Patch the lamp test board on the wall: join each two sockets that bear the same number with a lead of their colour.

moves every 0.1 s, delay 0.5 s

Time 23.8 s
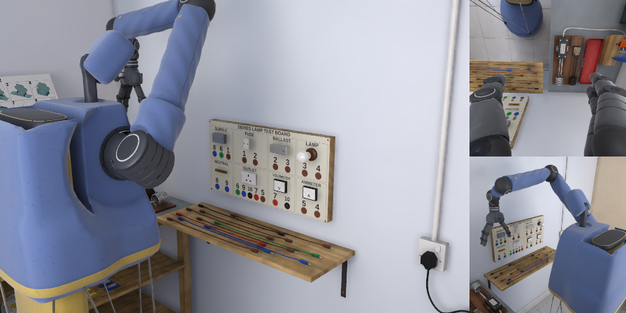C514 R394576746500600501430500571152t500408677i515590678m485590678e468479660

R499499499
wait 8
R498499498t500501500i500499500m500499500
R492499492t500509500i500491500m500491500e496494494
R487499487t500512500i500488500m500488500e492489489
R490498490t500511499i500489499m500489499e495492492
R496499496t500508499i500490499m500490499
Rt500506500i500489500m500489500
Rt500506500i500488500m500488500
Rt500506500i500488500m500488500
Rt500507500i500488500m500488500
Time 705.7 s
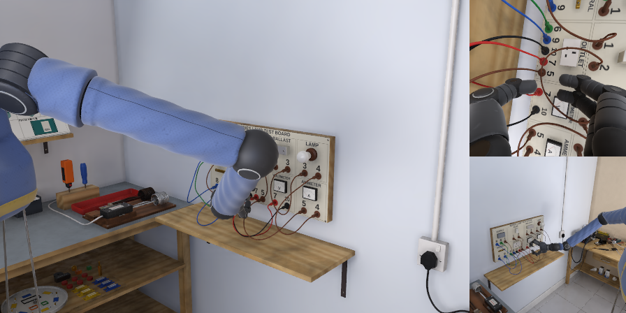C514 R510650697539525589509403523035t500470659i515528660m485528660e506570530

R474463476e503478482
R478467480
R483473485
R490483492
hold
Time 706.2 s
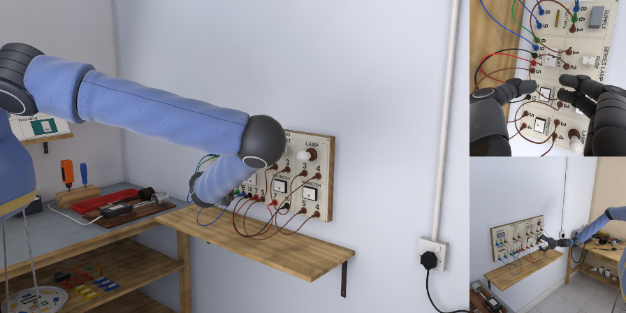C514 R494631680539525589509403523035t500470659i515528660m485528660e509559515

hold
hold
hold
hold
hold
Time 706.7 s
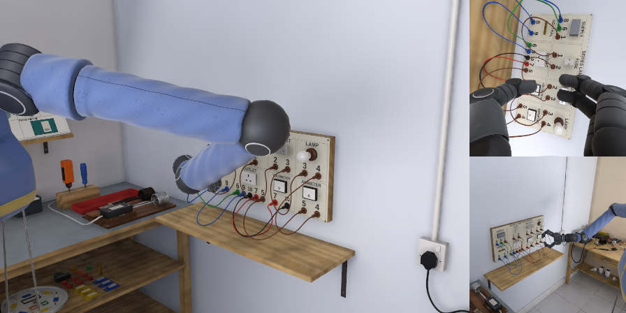C514 R484617670539525589509403523035t500470659i515528660m485528660e510550508

hold
hold
hold
hold
hold
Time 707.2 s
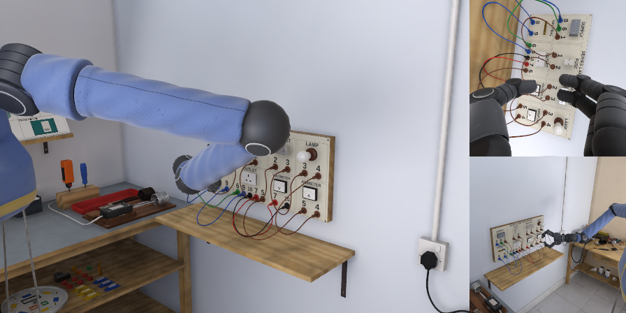C514 R484617670539525589509403523035t500470659i515528660m485528660e510550508

hold
hold
hold
hold
hold
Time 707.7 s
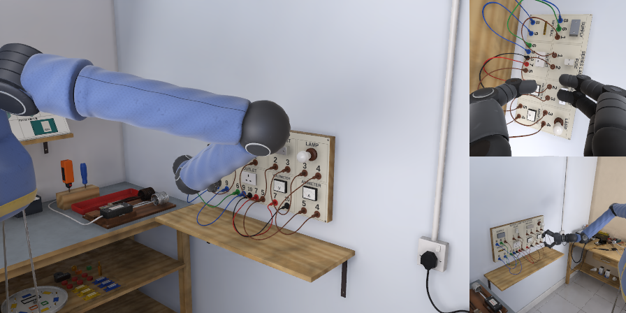C514 R484617670539525589509403523035t500470659i515528660m485528660e510550508

done
